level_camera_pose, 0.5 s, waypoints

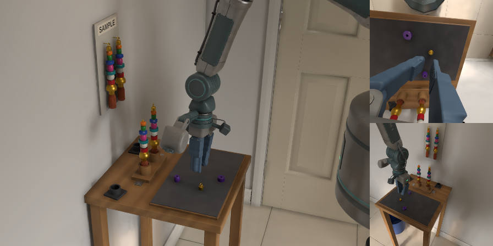R 42 725 1148, -5 100 -6, -53 -8 -84, 17. Base. Camera 1609, 0 45 89, 100 -1 0
R510681537495600494447492416017 B500500500

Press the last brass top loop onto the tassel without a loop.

R513690534496600496444494417017
